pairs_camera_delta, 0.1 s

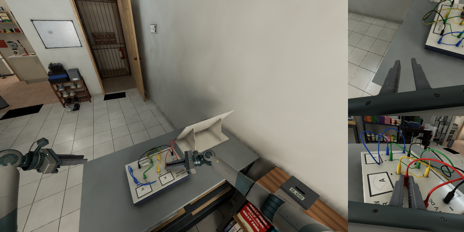R -39 309 765, -95 26 18, -1 -59 81, 11. L -476 226 645, 38 28 88, 83 33 -46, 28. Base. Camera 767, 0 -81 -58

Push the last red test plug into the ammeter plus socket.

R: position x=-1 y=+2 z=+0 rotation rx=-0.1 ry=+0.0 rz=-0.1 grip=+13 | L: position x=+0 y=+0 z=+1 rotation rx=-0.1 ry=+0.0 rz=+0.0 grip=+1 | base forward=+0 left=+0 turn_left=+0.0
